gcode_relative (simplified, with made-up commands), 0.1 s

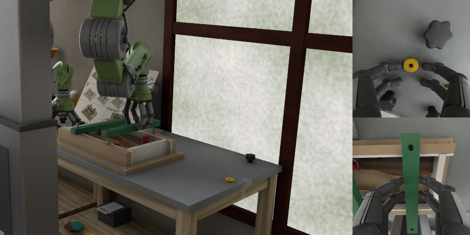R 350 -10 897, -1 0 -100, 1 -100 0, 25, tips 18 -20 146, 18 21 146, -18 21 146, -18 -20 146. L 327 430 777, 0 0 -100, -51 86 0, 36, tips 18 26 130, 18 -26 130, -18 -26 130, -18 26 130. Base. Camera -748 -1203 1333, 71 66 -24, 68 -73 4

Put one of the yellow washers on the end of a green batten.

T1 G91 G1 X-0.1 Y-0.1 Z-3.9 A0.0 B0.0 C0.0 S10.2
T2 G91 G1 X0.1 Y0.5 Z-0.9 A0.0 B0.0 C0.0 S23.3
T2 M100 (thumb) 0.0 -5.0 0.1
T2 M100 (index) 0.0 6.0 -0.9
T2 M100 (middle) 0.0 6.1 -0.8
T2 M100 (ring) 0.0 -5.9 -0.9
